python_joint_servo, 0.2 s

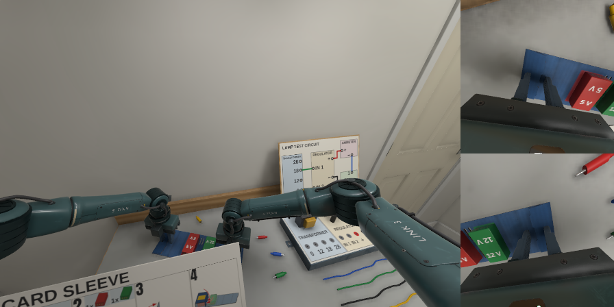R joints 77 20 -108 87 -101 68 -90, 441 -59 16, -1 -1 -100, -30 -95 1, 28. L joints 82 29 -114 74 -90 62 -151, 522 193 16, 1 2 -100, -30 -95 -2, 28. Torso joints 485. Base. Camera 117 -11 592, 88 -10 -46, -11 -99 0
right.servo_j([1.351, 0.341, -1.880, 1.526, -1.770, 1.195, -1.578])
right.gripper.move(0.028)
left.servo_j([1.438, 0.512, -1.991, 1.296, -1.575, 1.087, -2.630])
left.gripper.move(0.028)
torso.move(0.485)
base.move(0.000, 0.000, 0.000)

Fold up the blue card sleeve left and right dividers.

right.servo_j([1.335, 0.331, -1.881, 1.498, -1.768, 1.178, -1.595])
right.gripper.move(0.024)
left.servo_j([1.418, 0.506, -1.984, 1.277, -1.561, 1.071, -2.657])
left.gripper.move(0.024)
torso.move(0.484)
